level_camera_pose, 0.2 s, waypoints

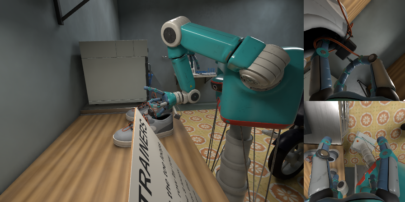R 230 90 982, -1 100 -2, 78 -1 -63, 126, tips 0 -73 123, 73 0 123, 0 73 123, -73 0 123. L -21 214 616, -95 10 -31, 31 -1 -95, 0, tips 0 5 111, 76 0 122, 0 -7 111, -77 0 122. Base. Camera 364, -1 30 95, 100 3 0
R557522495499600498578499437126t500500500i500500500m500500500r500500500 L495554404405510469531499405000t500500500i500500500m500500500r500500500 B500500500

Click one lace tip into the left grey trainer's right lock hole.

R557523495 L495555404405510469531499405000t500483483i501500499m500525474
